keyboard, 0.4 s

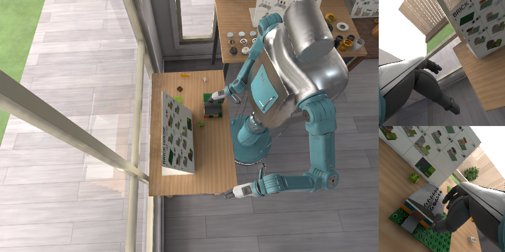R 143 1259 672, -14 99 0, -99 -14 -4, 19, tips 16 22 106, 17 70 107, 6 43 74. L 208 1050 81, 0 100 0, 97 0 26, 96, tips 15 12 123, 21 -106 124, 4 -106 125. Base. Camera 1332, -2 93 37, 100 2 0

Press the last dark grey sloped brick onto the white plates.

R> f4 w2 l6 x4 thumb 0 3 -1 index 0 -3 -1
